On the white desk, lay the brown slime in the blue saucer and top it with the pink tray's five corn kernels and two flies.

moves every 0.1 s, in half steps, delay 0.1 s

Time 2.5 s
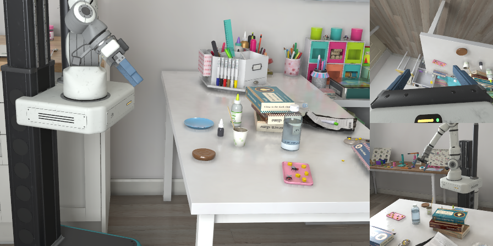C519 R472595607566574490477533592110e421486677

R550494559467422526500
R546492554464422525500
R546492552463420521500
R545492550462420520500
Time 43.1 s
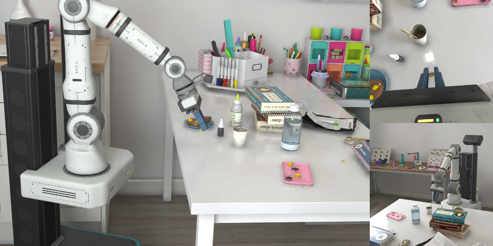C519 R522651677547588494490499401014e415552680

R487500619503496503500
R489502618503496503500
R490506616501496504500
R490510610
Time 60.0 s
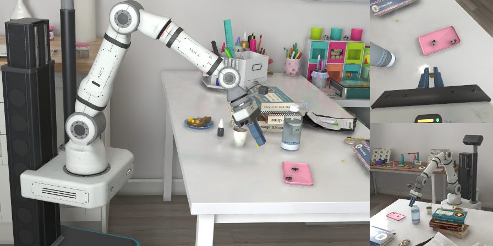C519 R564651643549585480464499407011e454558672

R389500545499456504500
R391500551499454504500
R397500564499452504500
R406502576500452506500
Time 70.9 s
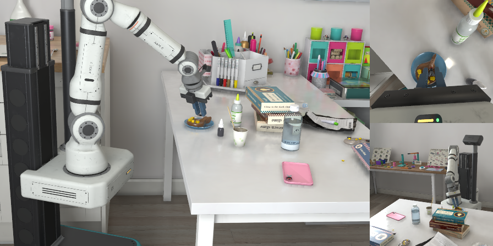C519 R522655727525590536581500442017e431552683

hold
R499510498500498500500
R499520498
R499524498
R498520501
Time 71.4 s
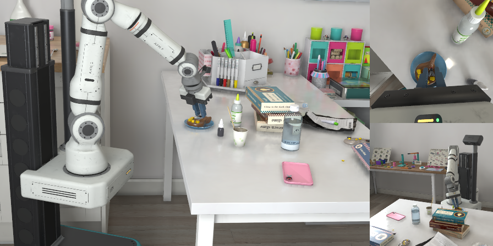C519 R522657726525590536582500443017e433553683

R500514500
R500510500499498498510
R500504500500500500504
R500502500500500500500
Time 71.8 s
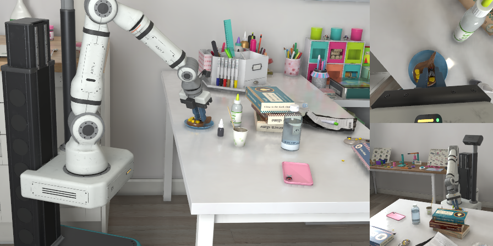C519 R521660726525590536582500443017e434553684

hold
R500500500
hold
R500496500
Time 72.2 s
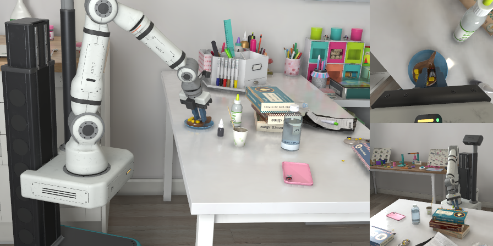C519 R521660726525590536582500443021e434553684

R500478500
R497458492
R492452465
R486460431500504500500
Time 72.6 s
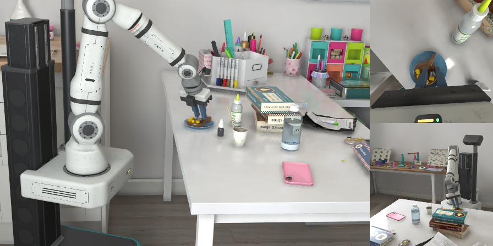C519 R521656726525590536582500443021e431552683

R483478404500510500500
R481492392499516498512
R485500386499522498500
R491502384501526497500
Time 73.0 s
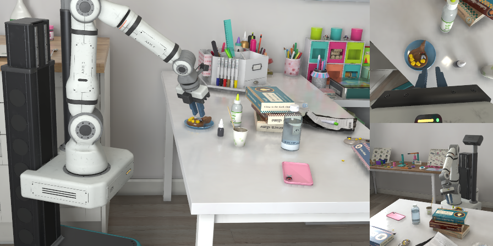C519 R518651708528589535579500438021e421552680

R504502384501528497500
R519500385499532498500
R534500386499534498500
R546502390499534496500
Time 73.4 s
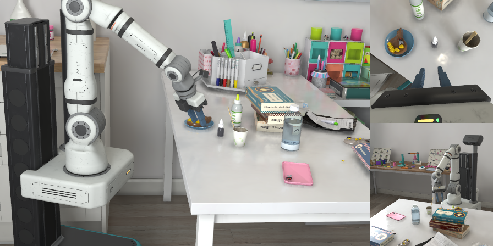C519 R519650685536588530565499424033e418552680

R558502395501536496500
R567500400501538496500
R574500404501538497500
R579500411501538497500
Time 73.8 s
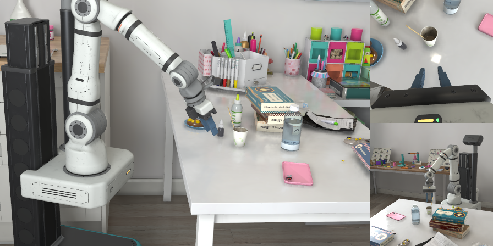C519 R530650663545587521544499410033e428552678

R584500413501538496500
R585500415499538496500
R585500415499536496500
R587500414501534496500
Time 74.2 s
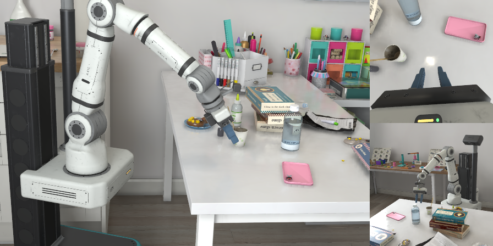C519 R546650646550586509520499402033e442554671

R585500415501532496500
R585502415501530496500
R583508418501528496500
R580512421501524496500
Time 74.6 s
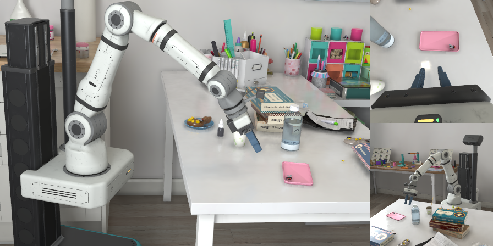C519 R564650628553585498497499400033e456560664

R573516430499520498500
R562518440499514498500
R546518456499508498500
R532514470
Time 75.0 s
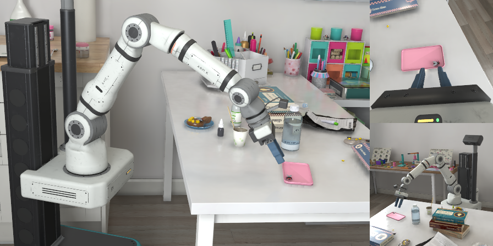C519 R578653614553584491483500401033e470568657

R517506483
hold
hold
hold
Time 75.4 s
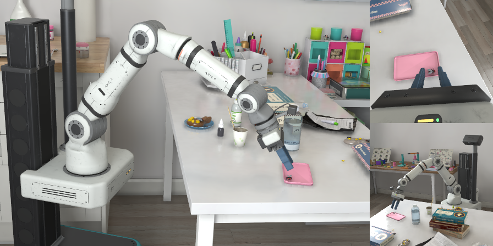C519 R583655610553584490482500402033e474571654

R508510499
R515520499500498500500
R515528499
R508526499
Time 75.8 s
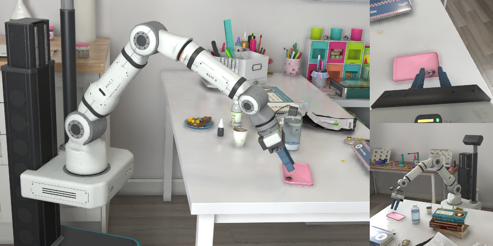C519 R585658609554584491483500402033e476573653

R504522501
R502520499
R500514500
R500510500
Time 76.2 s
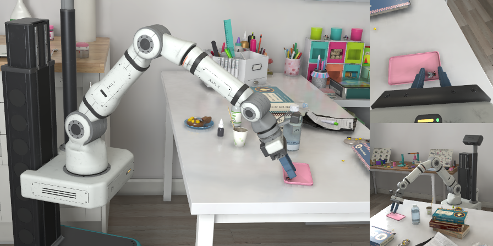C519 R586663609554584491483500401033e478574652

hold
hold
R498498501500500500487
hold
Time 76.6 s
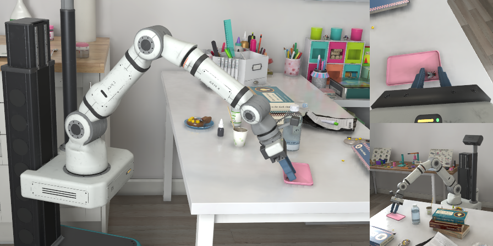C519 R586664609554584491483500402033e478574652

hold
R500500500
R500496500
R500478500
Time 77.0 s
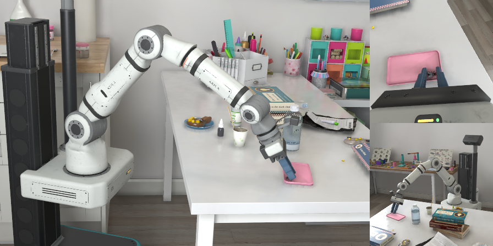C519 R585663609554584491483500402023e478574652

R496454501
R478438516
R456438532
R431460550500502500500
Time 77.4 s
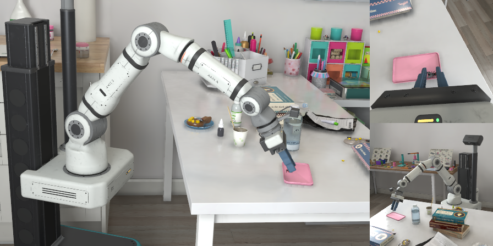C519 R584656610554584491483500402023e474571654

R416486561501504502500
R407500567501506504500
R405500567501508504500
R405500567501508504500
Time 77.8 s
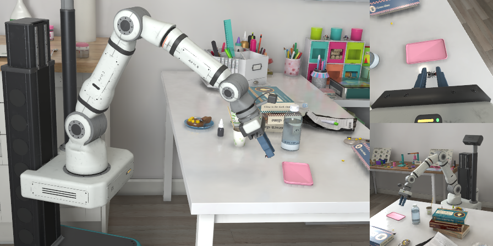C519 R568651622553584489480500402023e460561663

R405502567501508504500
R405502567501508504500
R406500569501510504500
R409500574502510506500
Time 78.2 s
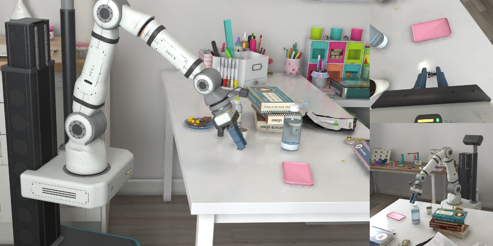C519 R548651636551585487474500403023e442554672

R413502579504510505500
R422502585504510505500
R428500591501512504500
R441500597501512504500
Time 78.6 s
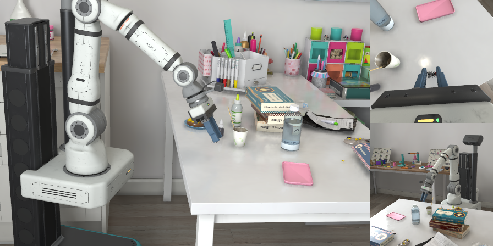C519 R530651652548586484467501406023e424552679

R452500604501510504500
R466502609504510505500
R479502615504510505500
R492500617503510503500
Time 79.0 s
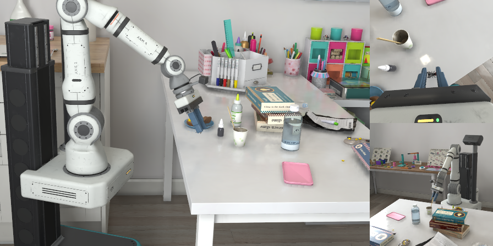C519 R519651673544587481460500408023e413552679

R501500618501510504500
R508500618501508504500
R509502617503508503500
R509504617503506503500
